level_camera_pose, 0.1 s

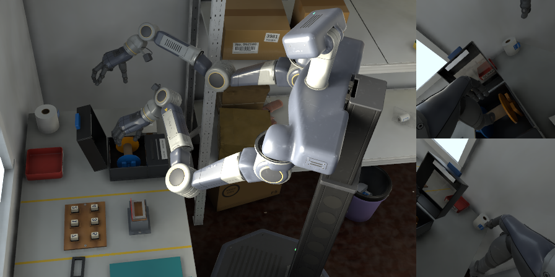R -271 1347 1554, -19 98 -7, -91 -21 -35, 96, tips 15 -10 124, 23 99 126, 6 104 125, -10 40 66, -21 39 59. L -192 1422 1337, -14 99 -1, 98 14 16, 40, tips 15 -19 125, 21 -74 125, 4 -74 126, -12 -75 122, -27 -77 109. Base. Camera 1549, 5 72 69, 100 -7 0
R432837638481598493409479465096t500500500i500500500m500500500r500500500l500500500 L452855584486599499598514516040t500500500i500500500m500500500r500500500l500500500 B500500500

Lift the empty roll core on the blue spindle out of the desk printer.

Ri500505498m501500500 L452856584486599499598514516040
